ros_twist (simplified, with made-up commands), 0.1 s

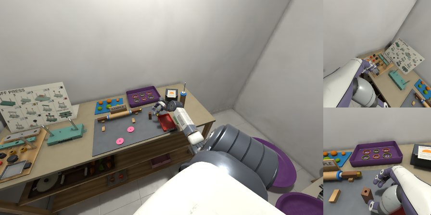R 577 -512 91, 47 48 -74, 71 -70 0, 40, tips 15 20 124, 24 74 125, 6 74 125, -10 40 66, -21 39 59. L 540 296 466, 39 -71 -58, -79 -58 18, 96, tips 15 12 123, 21 -106 124, 4 -106 125, -13 -107 122, -28 -104 102. Base. Head -49 42. Camera 105 -63 724, 49 -56 -67, -75 -66 0

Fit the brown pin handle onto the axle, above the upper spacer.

right_twist: {linear: {x: 0.000, y: 0.000, z: 0.000}, angular: {x: 0.00, y: 0.00, z: 0.00}}
right_gripper: {position: 0.040}
right_thumb: {thumb_x: 0.000, thumb_y: 0.000, thumb_z: 0.000}
right_index: {index_x: 0.000, index_y: 0.000, index_z: 0.000}
right_middle: {middle_x: 0.000, middle_y: 0.000, middle_z: 0.000}
right_ring: {ring_x: 0.000, ring_y: 0.000, ring_z: 0.000}
right_little: {little_x: 0.000, little_y: 0.000, little_z: 0.000}
left_twist: {linear: {x: 0.000, y: 0.000, z: 0.000}, angular: {x: 0.00, y: 0.00, z: 0.00}}
left_gripper: {position: 0.096}
left_thumb: {thumb_x: 0.000, thumb_y: 0.000, thumb_z: 0.000}
left_index: {index_x: 0.000, index_y: 0.000, index_z: 0.000}
left_middle: {middle_x: 0.000, middle_y: 0.000, middle_z: 0.000}
left_ring: {ring_x: 0.000, ring_y: 0.000, ring_z: 0.000}
left_little: {little_x: 0.000, little_y: 0.000, little_z: 0.000}
cmd_vel: {linear: {x: 0.000, y: 0.000}, angular: {z: 0.00}}
head: {pan: 0.00, tilt: 0.00}
